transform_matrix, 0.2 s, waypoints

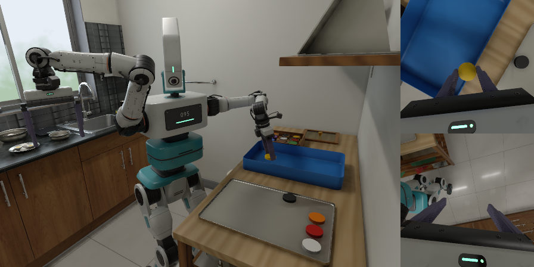R 139 -507 359, 0 0 -100, 0 -100 0, 128. L 367 364 110, 15 22 -96, 85 -53 1, 55. Base. Camera 1034 -586 614, -76 57 -32, 61 79 -3
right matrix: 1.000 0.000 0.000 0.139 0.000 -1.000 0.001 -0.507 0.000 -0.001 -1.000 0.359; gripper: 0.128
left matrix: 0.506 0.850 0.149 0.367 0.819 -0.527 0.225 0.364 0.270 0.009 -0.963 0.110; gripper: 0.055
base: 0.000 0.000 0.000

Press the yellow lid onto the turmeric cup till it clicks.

right matrix: 1.000 0.000 -0.001 0.138 0.000 -1.000 0.000 -0.507 -0.001 0.000 -1.000 0.359
left matrix: 0.477 0.867 0.143 0.362 0.834 -0.498 0.238 0.418 0.278 0.006 -0.961 0.111; gripper: 0.047
